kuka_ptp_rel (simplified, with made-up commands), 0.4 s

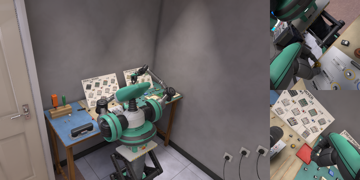R joints 130 79 -79 108 95 -90 21, 470 -335 292, 2 1 -100, 98 17 2, 0, tips 15 41 124, 17 53 126, 7 44 68, -10 41 61, -21 41 55. L joints 101 -17 -89 58 123 -108 -115, 352 -161 48, 0 0 -100, 97 -26 0, 6, tips 14 -32 125, 15 -62 126, 7 -44 64, -10 -42 57, -22 -41 52. Torso joints 190. Base. Camera -785 764 1065, 66 -60 -45, -63 -77 8

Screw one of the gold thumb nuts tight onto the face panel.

R: PTP_REL {A1 0.00, A2 0.09, A3 0.02, A4 0.03, A5 0.03, A6 0.00, A7 -0.05}
R: GRIP(0.3)
L: PTP_REL {A1 0.00, A2 0.04, A3 0.01, A4 0.09, A5 0.00, A6 0.01, A7 0.07}
L: GRIP(11.9)
L: SET_thumb({thumb_x 0.5, thumb_y 5.4, thumb_z 0.2})
L: SET_index({index_x -0.3, index_y -5.1, index_z 0.3})
